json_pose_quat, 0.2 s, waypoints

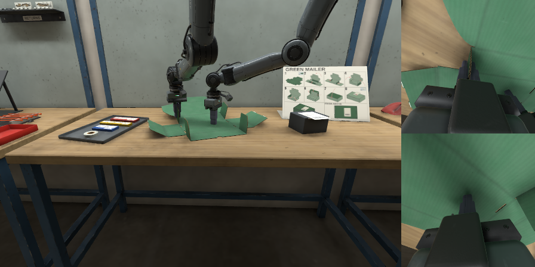R 405 12 15, 0 0 -100, 58 -81 0, 0. L 526 161 44, 9 -2 -100, -16 -99 0, 6. Base. Camera -485 511 323, 85 -40 -34, -44 -90 -2
{"right": {"position": [0.405, 0.012, 0.015], "rotation": [0.001, 0.952, 0.307, 0.001], "gripper": 0.000}, "left": {"position": [0.526, 0.161, 0.044], "rotation": [0.004, 0.996, -0.080, 0.043], "gripper": 0.006}, "base": [0.000, 0.000, 0.000]}

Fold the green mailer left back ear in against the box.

{"right": {"position": [0.403, 0.011, 0.009], "rotation": [0.000, 0.952, 0.307, 0.000]}, "left": {"position": [0.519, 0.162, 0.048], "rotation": [0.010, 0.989, -0.079, 0.123], "gripper": 0.000}}
